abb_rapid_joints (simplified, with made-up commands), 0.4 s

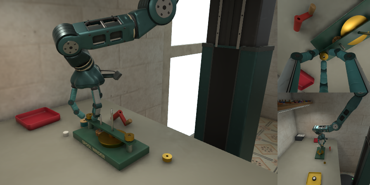R joints 9 23 57 -29 -108 -48, 433 -109 76, 0 0 -100, 80 60 0, 33, tips 0 -25 153, 22 13 153, -22 13 153. Torso joints 834. Base. Camera 628 484 340, -51 -80 -31, -84 54 0
MoveAbsJ [9.2,22.7,57.1,-29.1,-107.9,-48.1], v10, fine, tool0;
g_MoveTo 33.4;
Set_thumb [0.0,-24.7,152.8];
Set_index [21.8,12.6,152.9];
Set_middle [-21.7,12.5,153.0];
Set_torso [834.0];
Set_base [0.0,0.0,0.0];

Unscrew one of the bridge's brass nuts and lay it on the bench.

MoveAbsJ [9.0,22.5,56.8,-29.8,-106.5,-49.5], v10, fine, tool0;
g_MoveTo 7.2;
Set_thumb [0.0,-15.3,152.8];
Set_index [13.5,7.7,153.0];
Set_middle [-12.4,7.6,153.1];
